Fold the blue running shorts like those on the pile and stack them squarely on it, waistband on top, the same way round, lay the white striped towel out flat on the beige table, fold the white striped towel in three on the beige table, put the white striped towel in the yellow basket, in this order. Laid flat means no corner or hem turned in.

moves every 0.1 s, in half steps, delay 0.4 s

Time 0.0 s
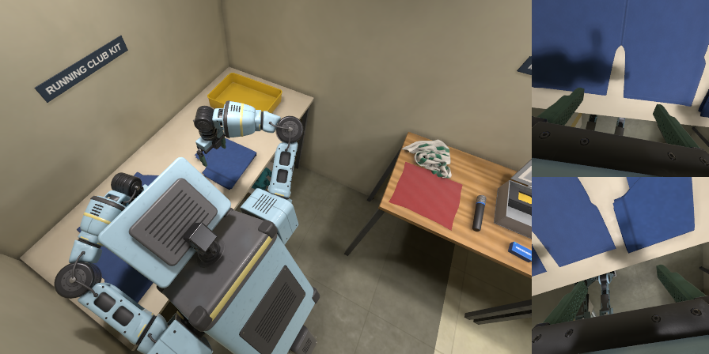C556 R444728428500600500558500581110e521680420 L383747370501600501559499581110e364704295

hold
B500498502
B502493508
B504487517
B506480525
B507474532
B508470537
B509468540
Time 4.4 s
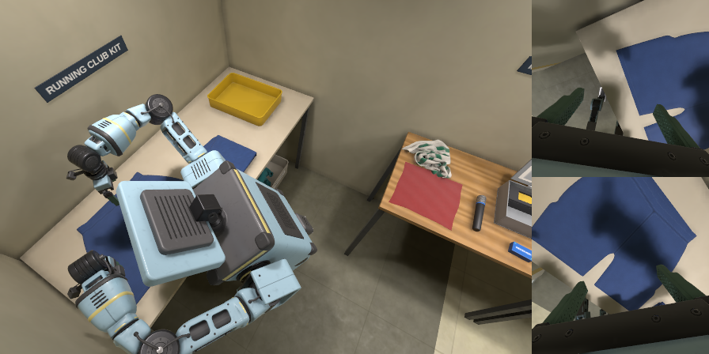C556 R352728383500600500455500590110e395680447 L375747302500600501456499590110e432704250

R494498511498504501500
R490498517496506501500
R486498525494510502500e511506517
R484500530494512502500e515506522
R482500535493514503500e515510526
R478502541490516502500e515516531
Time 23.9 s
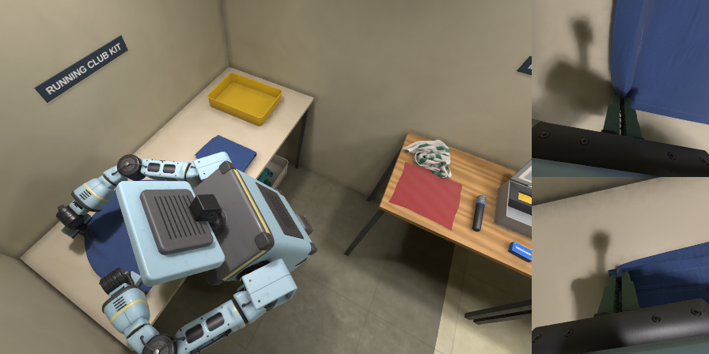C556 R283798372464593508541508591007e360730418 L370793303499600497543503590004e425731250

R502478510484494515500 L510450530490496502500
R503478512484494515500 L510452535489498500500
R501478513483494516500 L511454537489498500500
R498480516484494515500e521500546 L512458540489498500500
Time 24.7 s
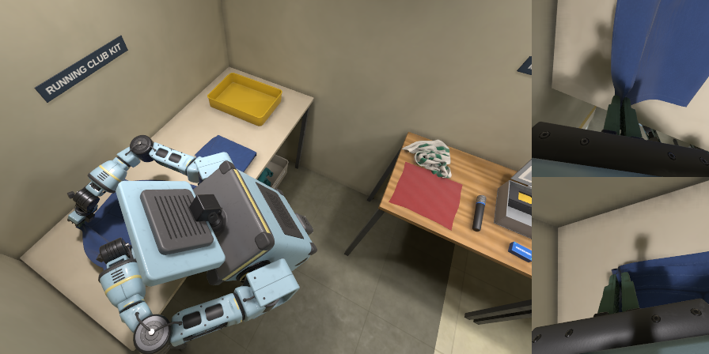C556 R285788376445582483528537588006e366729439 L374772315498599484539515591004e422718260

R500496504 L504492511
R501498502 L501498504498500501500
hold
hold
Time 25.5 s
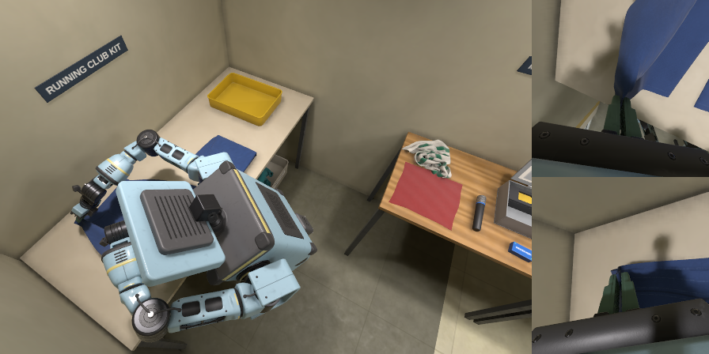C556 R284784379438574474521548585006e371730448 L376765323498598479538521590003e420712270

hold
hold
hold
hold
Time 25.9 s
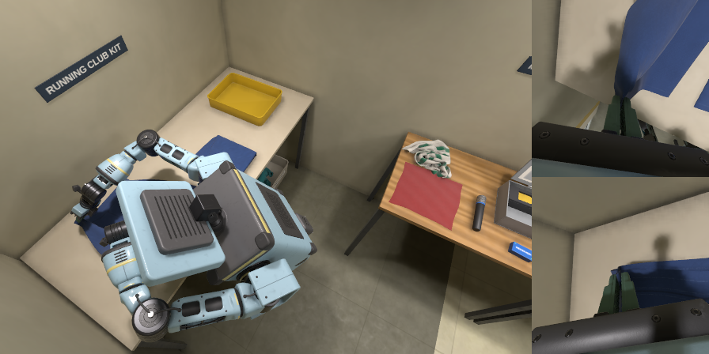C556 R284784379438574474521548585006e371730448 L376765323497598479538521590003e420712270

B498499500
B492495500
B482488500
B471480500
B461474500
B455470500
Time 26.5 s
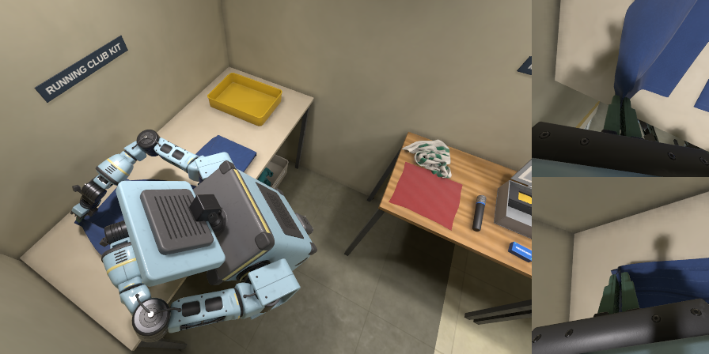C556 R285785380438574474521547585006e372730449 L377766324498598479538520590003e421712271

B452468500
B452467501
B453468501
B458472500
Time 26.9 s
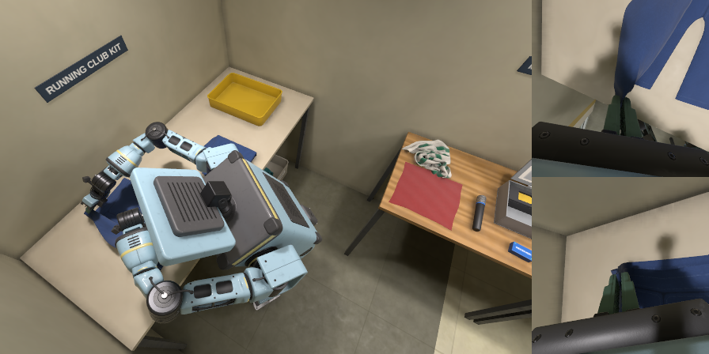C556 R294785397438574474522547585006e381730465 L386766341498598479538521590003e430712288

B465477500
B475483500
B485490500
hold
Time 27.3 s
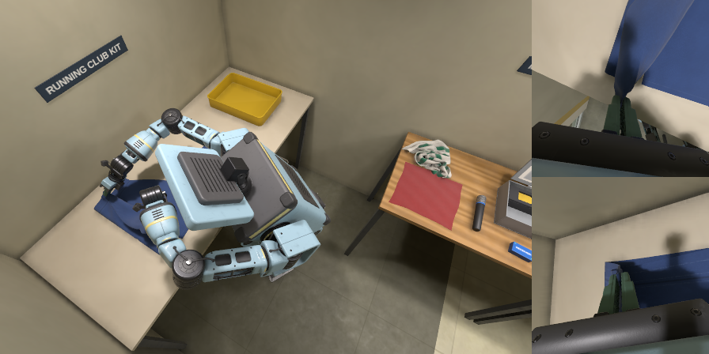C556 R305784416438574474521548585006e390730482 L397765360497598479538521590003e440712304

hold
B500500500
hold
hold
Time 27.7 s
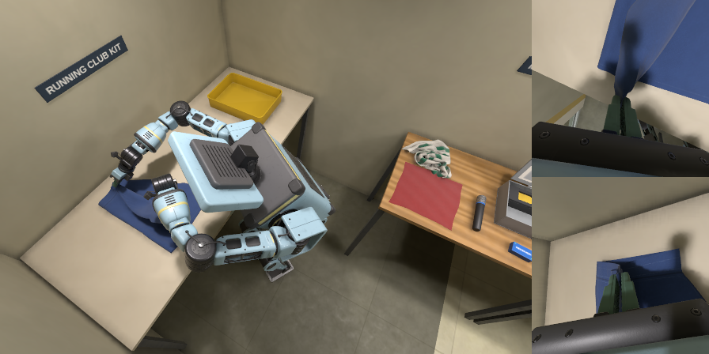C556 R312784426438574474521548585006e398730495 L403765370497598478538521590003e447712317

hold
hold
hold
hold
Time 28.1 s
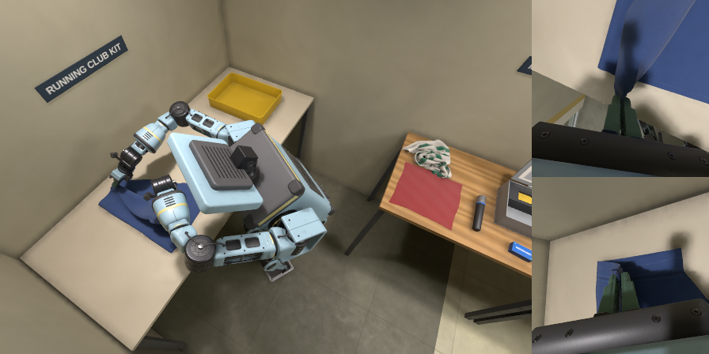C556 R311784426438574474521548585006e398730495 L403765370498598479538521590003e447712317

hold
hold
hold
hold
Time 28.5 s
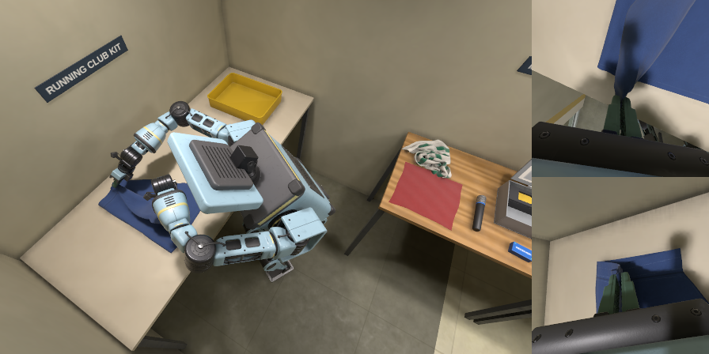C556 R311784426438574474521547585006e398730495 L403766370498598479538521590003e447712317

R501500497 L502500499 B500500499
R501500491 L502500495 B500500498
R499500487500498500500 L503500492500498500500 B500499496
R500500483500496500500 L504500490500496500500 B500499494
R499500477 L506500487 B501499492
R501500470500496500500 L508500482500496500500 B501498491
R501500465500496500500 L509500479500496500500 B501498489
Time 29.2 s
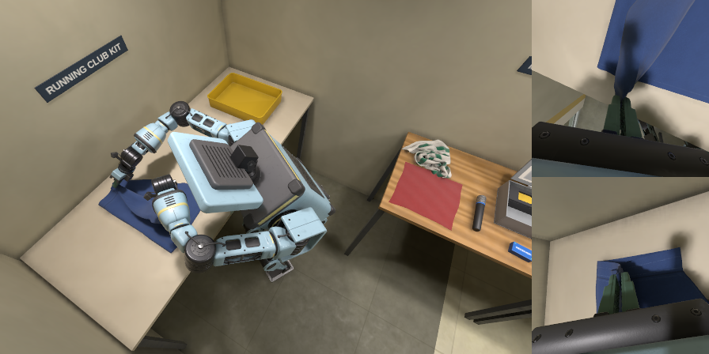C556 R311784425438574474521547585006e398730495 L403766370497598479538521590003e447712317

R500500463500496500500 L509500479498494501500 B501498487
R500500457500494500500 L512498476498494501500 B501498486
R498500453500492500500 L512498471500494500500 B501497485
R501500448500492500500e485492469 L513500469499492498500 B501497483
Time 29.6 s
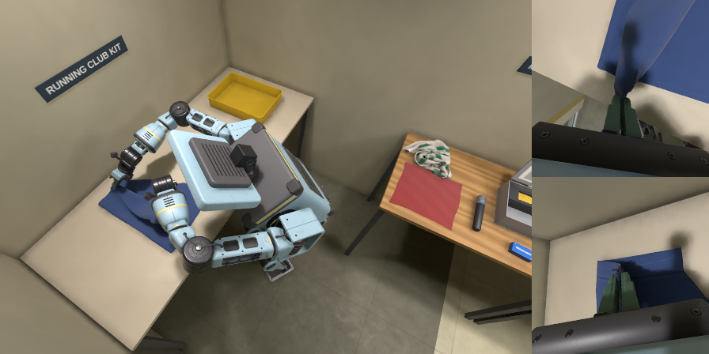C556 R311784425438574474521547585006e398730495 L403766370497598479538520590003e445712315

R500500446500494500500 L513500469499492498500 B501497482
R500498442498494501500 L515500468500492500500 B501497481
R501500437500492500500 L517500463500492500500 B502497480
R500500435501490502500 L517500463500492500500 B502497479
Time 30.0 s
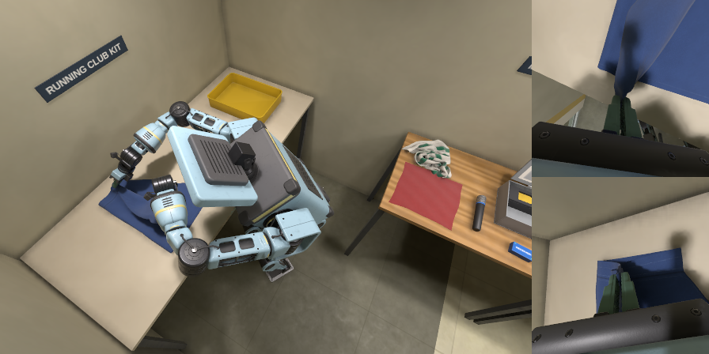C556 R311785425439575474521547586006e397730495 L403765370497598479538521590003e443712314

R501500433501490502500 L517500461500492500500 B502496478
R501500433500492500500e482496455 L519500462500492500500 B501496477
R502498430500492500500e480494450 L521500461499490498500 B501496477
R501498426500490500500e482496451 L520498458499490498500 B502496476
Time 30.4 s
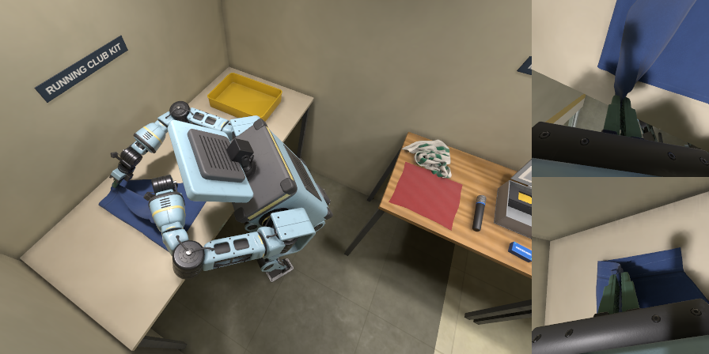C556 R311784425438574474521547585006e398729494 L403766369497598479538521590003e439712312

R500498425498490501500 L519498456500490500500 B502496476
R501502426498490501500 L518502458498490501500 B502496476
R503500428500490500500 L520500458498490501500 B502496476
R501498428500490500500 L520498458500490500500e521496461 B501496476
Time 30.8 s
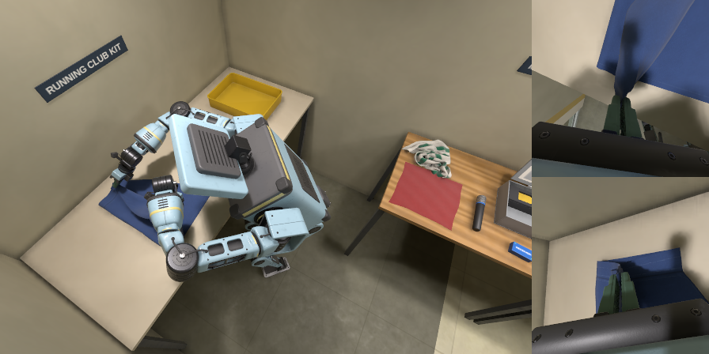C556 R311784425438574474521547586006e398729493 L403765370498598479538520590003e433712309

R501500426500490500500 L520500458500490500500e523492461 B501496476
R501500428500490500500 L520500459499490498500 B502496476
R500500431500492500500e489498451 L518498460500490500500 B502496477
R499502434500492500500 L517500461500492500500 B502496478
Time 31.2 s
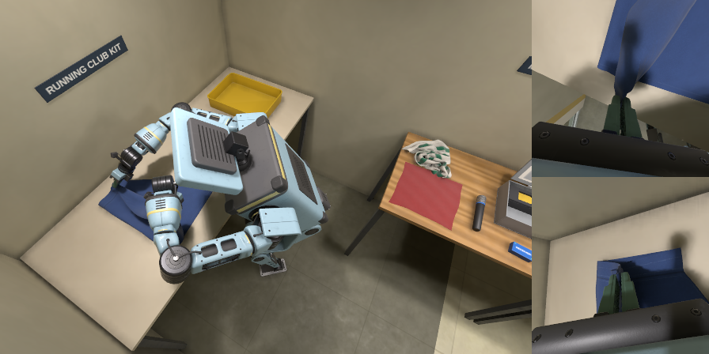C556 R311784425438574474521548585006e400730493 L403766370497598479538521590003e429712308

R501498433501490502500 L517500463500492500500 B502496478
R502498436500492500500 L515500464500492500500 B501497479
R499500440500492500500 L514500466498492501500 B501497480
R500500442500492500500 L517498467498492501500 B501497481
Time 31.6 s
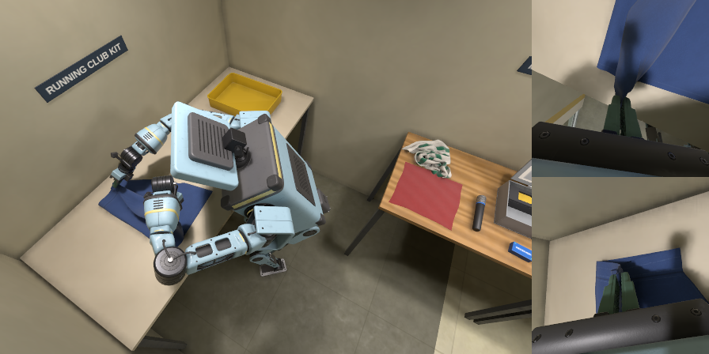C556 R311785426438574474521548585006e402731491 L403766370497598479538521590003e425712307

R500500446500494500500e494502459 L513498469499492498500 B501497482
R500500452498494501500e494498464 L512500471499494498500 B501497484
R499498455499494503500 L513500473500494500500 B501497485
R500500461501494502500 L511500478500494500500 B501498487
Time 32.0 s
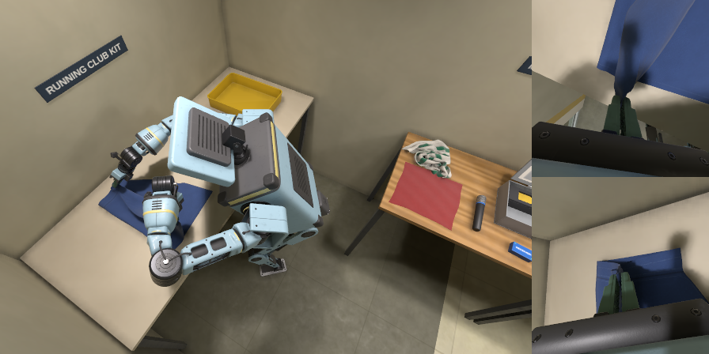C556 R311784426439574474521547586006e403732489 L403766370497598478538521590003e422712306

R501500465500496500500 L510500481500494500500 B501498488
R501500470500496500500 L508500482 B501499490
R499500477 L507500484500498500500 B501499492
R500500478500498500500 L506500487500498500500 B501499493
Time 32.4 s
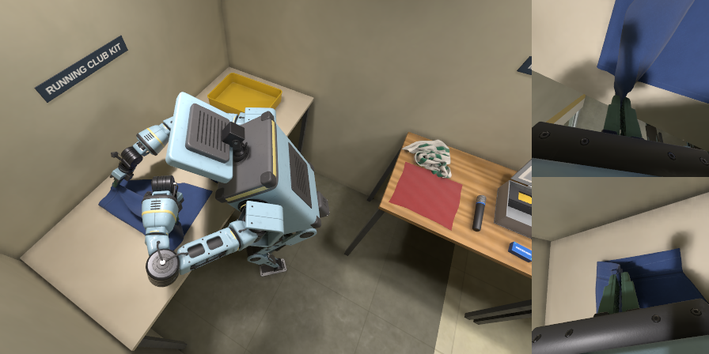C556 R311785426438574474521548585006e406733487 L403765370498598479538521590003e420713306

R500500483500498500500 L503500492500498500500 B500499495
R499500492 L502500495 B500499496
R500498496
hold
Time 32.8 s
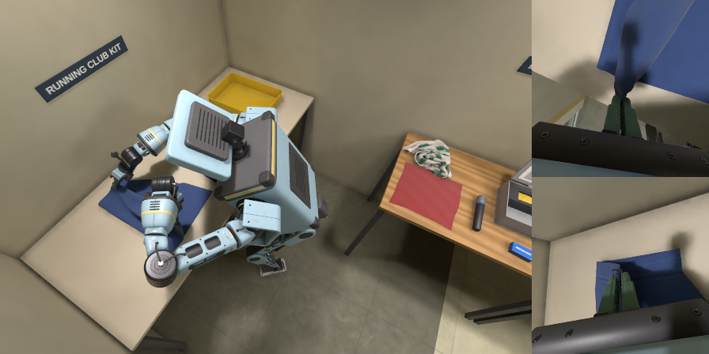C556 R311784426438574474521548585006e406734486 L403766370497598479538521590003e419713305

R500500500
hold
hold
R500500500
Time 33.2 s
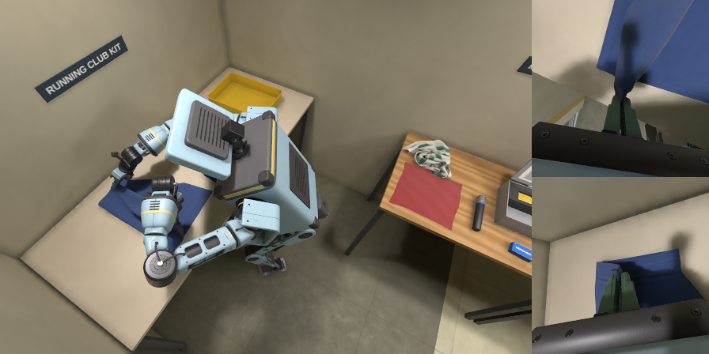C556 R311784426438574474522548585006e407734486 L403766370497598479539521590003e418714306

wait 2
R498500501 L505500513498500501500
R497500503 L510500530496500501500
R496502506498500501500 L514502546494500502500e476480548
R495504509 L518504555494500502500e479462560
R495504509496500501500 L521508556494500502500e479466567
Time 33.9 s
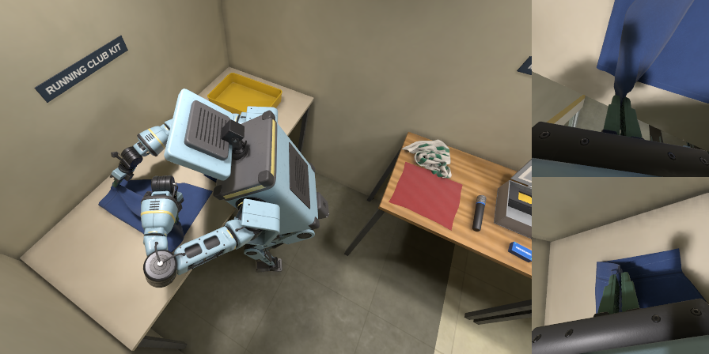C556 R311784426438574474521548585006e407734486 L403766370497598479538521590003e418714306

R496504506 L520510555493500505500
R496506506499500503500 L519512553493500505500
R496506506499500503500 L519512553494500502500
R499508507 L518516549494502502500
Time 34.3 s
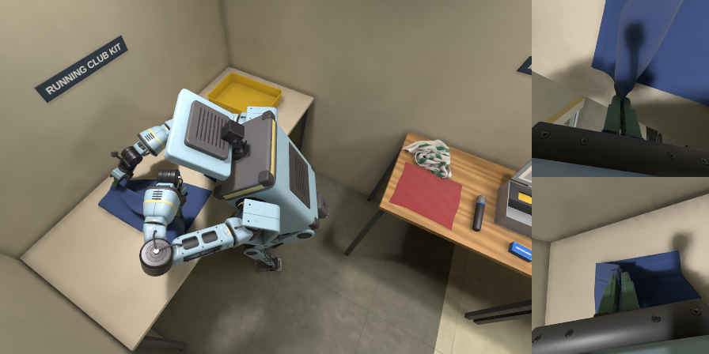C556 R310785427438574473521549585006e407735487 L407766381496597475538525589003e412708319

R499508509496500501500 L518518549494502502500
R499510509 L519524546494500502500e488500567
R499510509 L519532546494500502500
R500512506498500501500 L516538545494502502500
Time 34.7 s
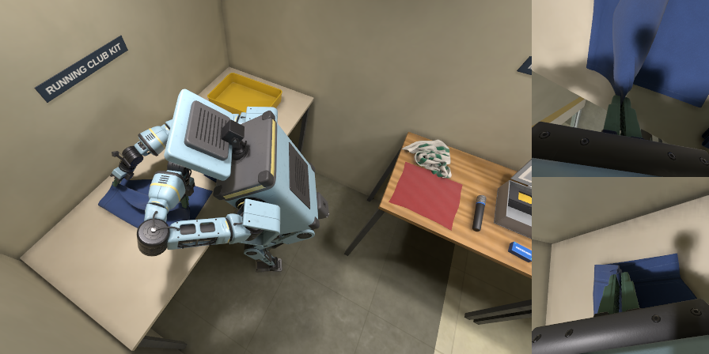C556 R310786429437572472520550584006e407736488 L411769392493595470538530588003e408707334

R501514508496500501500 L515542543494502502500
R499514509 L516544539495500504500
R499514509498500501500 L515546537495500504500
R501516508498500501500 L513546532494502502500
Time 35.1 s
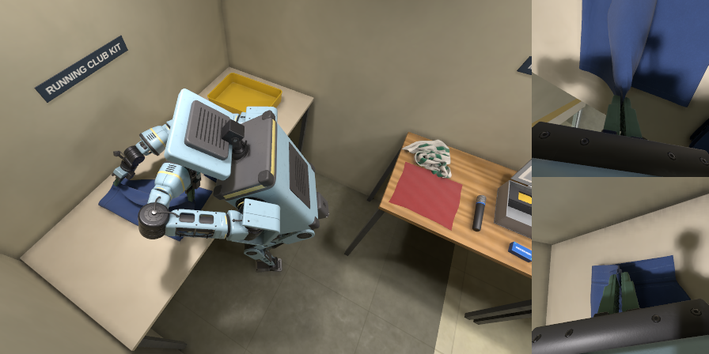C556 R310789430436571471520552583006e408738490 L415775402491594466538535586003e405709348

R500516506 L511548528496502501500
R500516506499500503500 L510546524496500501500
R500514504 L508542520496502501500e502522536
R501514504498502501500 L506532515e503516529
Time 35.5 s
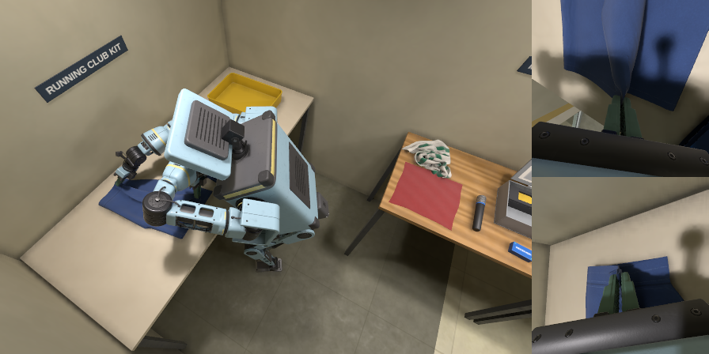C556 R310791432436571470520553582006e408739491 L418784410489592463537539584003e404713358

R501510504 L504524509e502508514
L501514504e500506506
hold
hold
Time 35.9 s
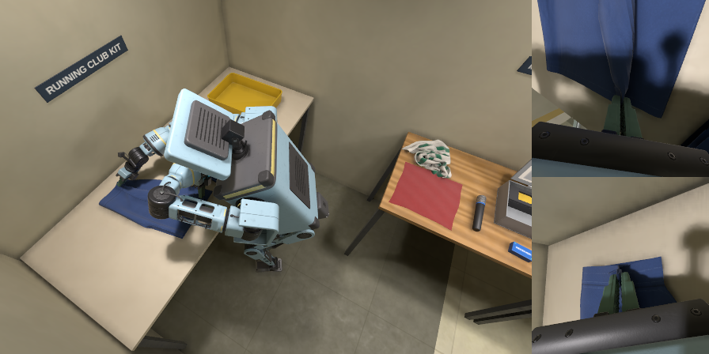C556 R310795433435569469519554582006e408742492 L420795416488591459538542582003e405720369

hold
R500496500500500500524 L499496498500500500526
R500490500500500500531 L500494500500500500533
R502488506 L504494511
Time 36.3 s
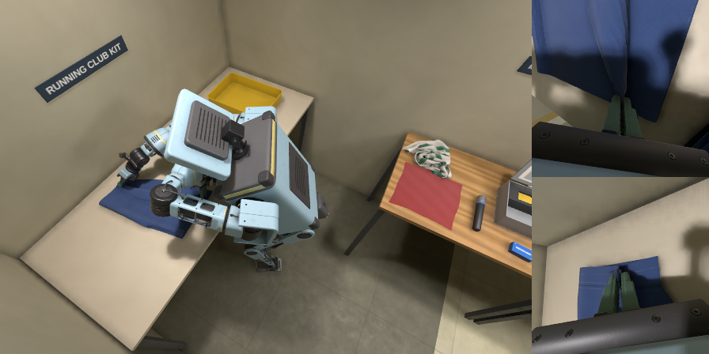C556 R310796434435569469520555581006e408742493 L421797417488591460538542582003e405720370

R504492511500500500513 L510496524498500501519
R509496522 L515496531
R513496532e507488534 L515496531500500500500
R514496535 L511498528
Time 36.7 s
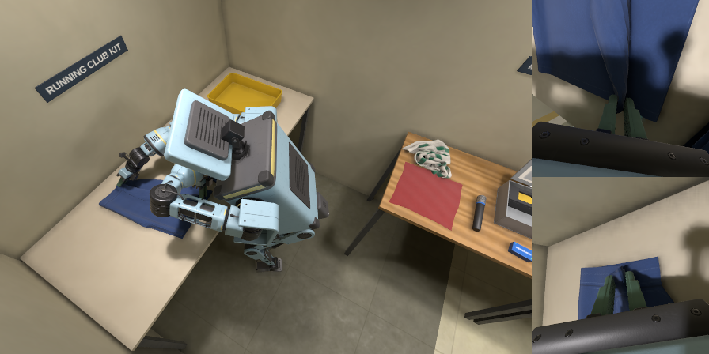C556 R310795434435569469520555581033e408741494 L421796417488591460538542583027e405720370

R515496531500500500503 L510498524502500499503
R515498526501500497500 L509496518504500499500
R513492523504500494500 L505492513507500497500
R514488518505500491500 L504490509511500496500
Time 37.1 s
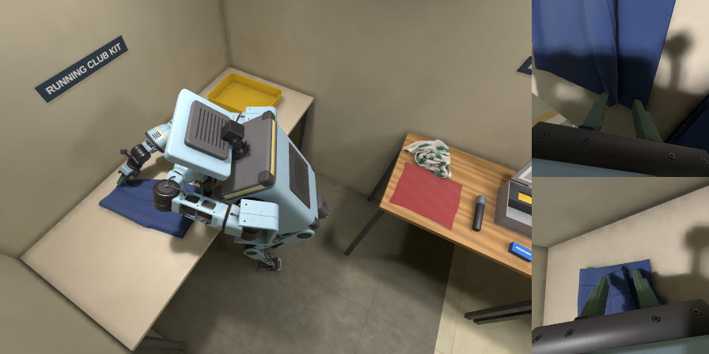C556 R312794438435569469520555581039e410740499 L423796422487590459538542582038e406720376

R513486516505500491504 L503486507513500495504
R513482516507502491500 L504482509513500495500
R514478514508502493500 L504478509513500495500
R516474513508500493500 L503474507513500495500
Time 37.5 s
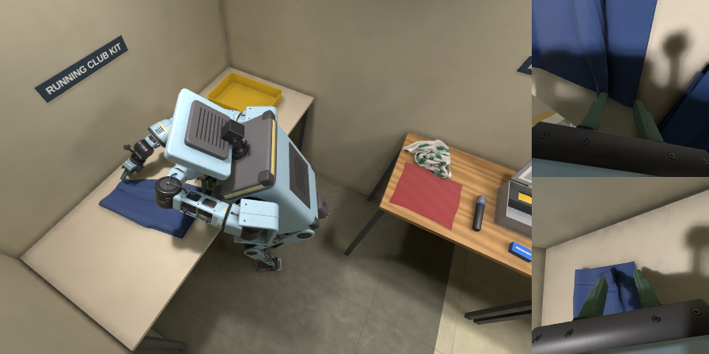C556 R315792445437572471521553582042e412737506 L425794427489592463539538584041e407720377

R513472512507500491503 L502472506513498495503
R512472508505502491500 L502472506510498494500
R511476506504502494500e500474500 L501476504509500494500
R509480505504500494500 L501480502507500497500
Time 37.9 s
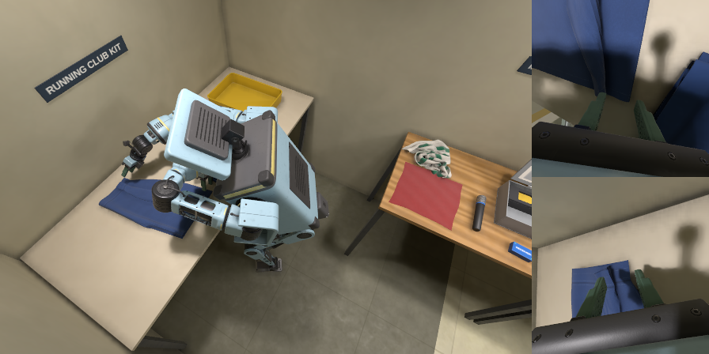C556 R319788448441577475525547585046e412733508 L426790429493596472540528587045e405719372

R506484504 L501484502506500498500
R504492500501500497500 L501492502504500499500
hold
R499500498 L500500500
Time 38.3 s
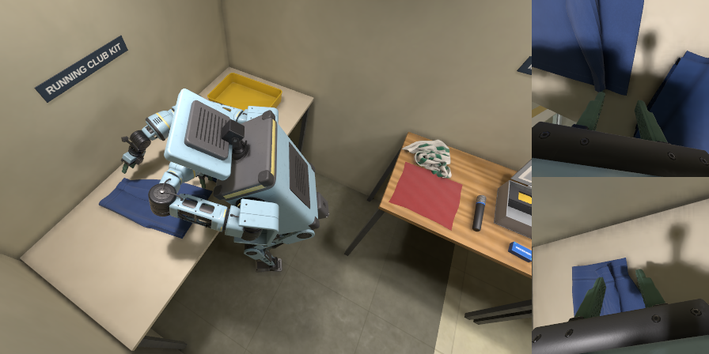C556 R321783450444580478528543586049e412729508 L426785430497598479540521589048e405718369

hold
hold
hold
B501502500
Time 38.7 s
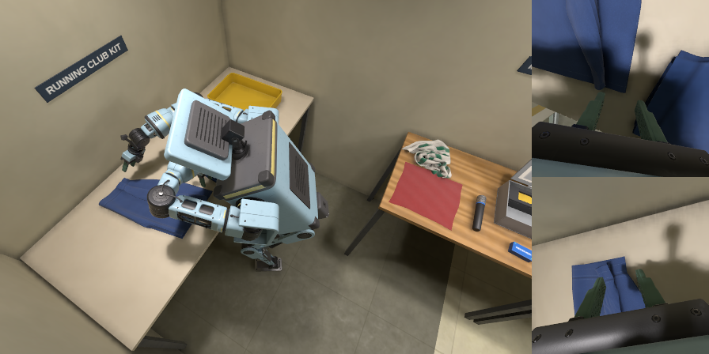C556 R322781450446582479529541587049e413728508 L427783430498598482540517590048e405717367

B504508499
B509516498
B513523497
B516528496
B517530495
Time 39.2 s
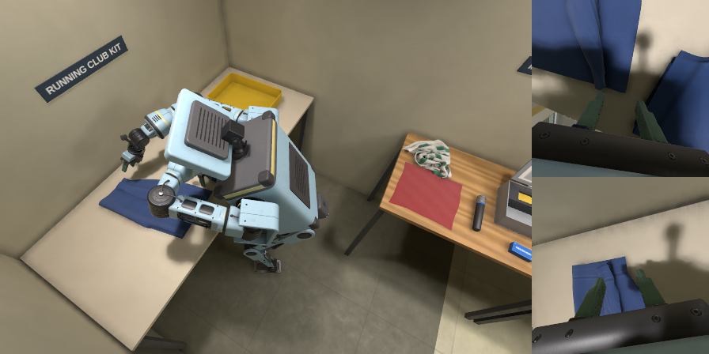C556 R322781450446582479529541587049e412728506 L426783429498598482540518590048e404717366

B517530495
B515527496
B512522497
B508514498
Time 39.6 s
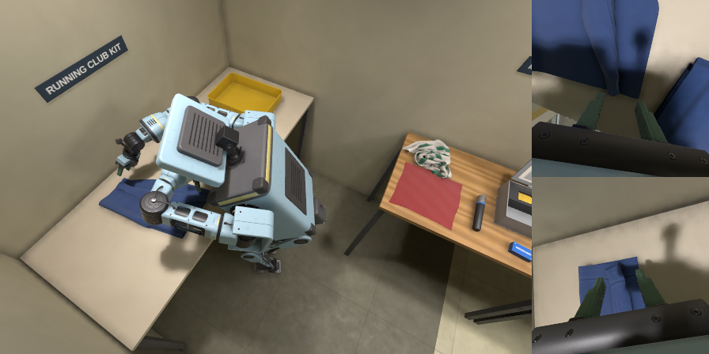C556 R316781441446582480529541586049e406728496 L420783420497598482541518589048e396717356

hold
hold
hold
hold
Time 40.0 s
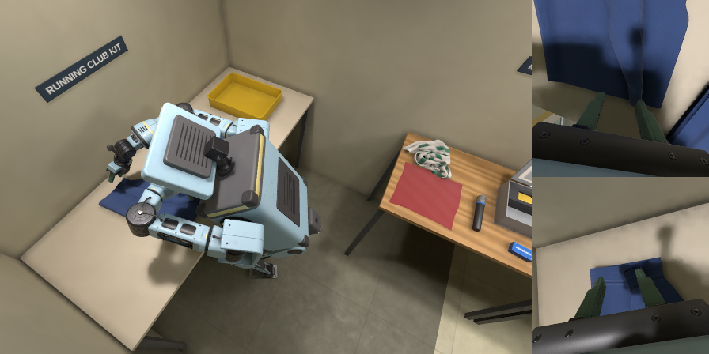C556 R310781433446582480530541586049e402728489 L414783410497598482542517589048e391717348

hold
hold
hold
R504500494502494499504 L497500499500492500504
